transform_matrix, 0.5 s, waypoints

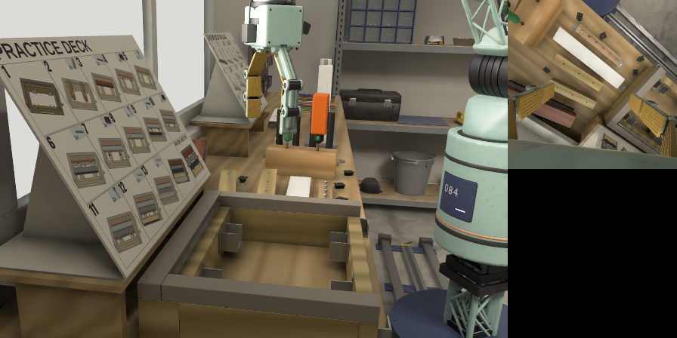R 754 68 191, 0 0 -100, 0 100 0, 176. Base. Camera 1155 1000 388, -35 -89 -28, -93 36 3
matrix: -1.000 0.000 0.000 0.754 0.000 1.000 0.000 0.068 0.000 0.000 -1.000 0.191; gripper: 0.176
base: 0.000 0.000 0.000

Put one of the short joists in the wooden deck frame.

matrix: -1.000 0.000 0.000 0.754 0.000 1.000 0.001 0.068 0.000 0.001 -1.000 0.170
